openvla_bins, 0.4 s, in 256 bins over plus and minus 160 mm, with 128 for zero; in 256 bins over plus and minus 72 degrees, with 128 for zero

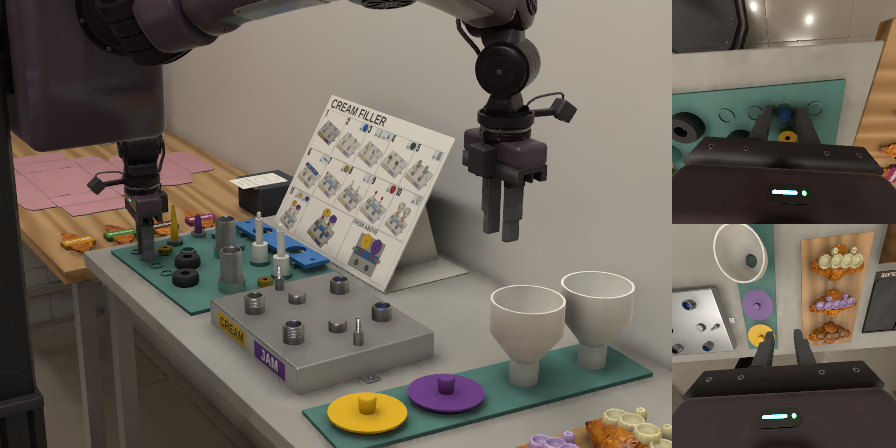R 210 5 1401, 1 94 33, 51 28 -81, 28. L -363 52 2097, 0 94 33, -38 -30 87, 34. Base. Camera 1613, -1 -94 -33

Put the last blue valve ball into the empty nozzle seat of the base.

128 128 128 128 128 128 64 128 128 128 129 128 128 34 128 128 128
